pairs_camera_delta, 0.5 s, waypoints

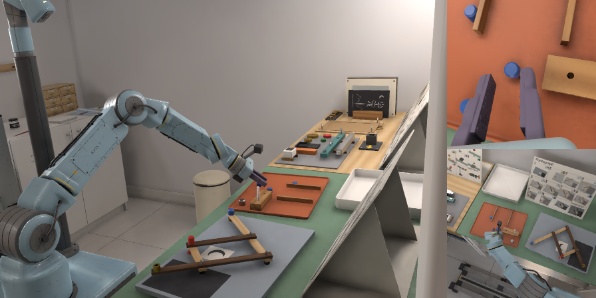R 129 109 1407, 82 57 12, -7 30 -95, 27. Base. Camera 559, -7 -96 -28

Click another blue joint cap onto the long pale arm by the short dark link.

position x=+18 y=+23 z=+10 | base forward=+0 left=+0 turn_left=+0.0
